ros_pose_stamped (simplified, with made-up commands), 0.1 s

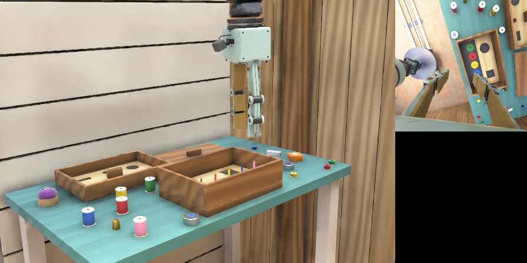R 326 -521 222, -2 -1 -100, 29 -96 1, 81. Base. Camera 442 604 484, 1 -97 -24, -100 0 -2
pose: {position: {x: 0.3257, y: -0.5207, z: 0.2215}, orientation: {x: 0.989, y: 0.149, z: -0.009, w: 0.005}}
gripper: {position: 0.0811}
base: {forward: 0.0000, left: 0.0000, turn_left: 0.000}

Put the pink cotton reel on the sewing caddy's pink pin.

pose: {position: {x: 0.3710, y: -0.4929, z: 0.1975}, orientation: {x: 0.985, y: 0.174, z: 0.001, w: 0.003}}
gripper: {position: 0.0442}
base: {forward: 0.0001, left: 0.0001, turn_left: 0.000}
